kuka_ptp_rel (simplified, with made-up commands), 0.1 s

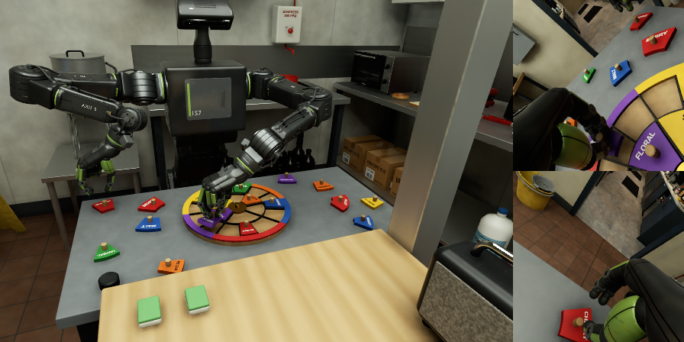R joints 116 68 -126 136 72 -111 154, 320 -373 68, -1 -5 -100, 1 -100 5, 28, tips 14 25 124, 24 68 125, 6 68 126, -10 40 66, -22 40 59. L joints 89 15 -99 74 123 -42 -53, 519 -90 57, 9 -18 -98, 6 98 -17, 3, tips 15 -38 124, 24 -55 126, 6 -57 125, -10 -43 56, -22 -42 51. Torso joints 387. Base. Camera 1225 -246 522, -84 32 -43, 34 94 3

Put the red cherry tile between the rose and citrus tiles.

R: PTP_REL {A1 0.02, A2 0.12, A3 -0.02, A4 0.06, A5 -0.08, A6 -0.02, A7 -0.05}
R: GRIP(28.5)
L: PTP_REL {A1 -0.01, A2 0.03, A3 -0.01, A4 0.06, A5 -0.02, A6 0.03, A7 0.01}
L: GRIP(0.0)
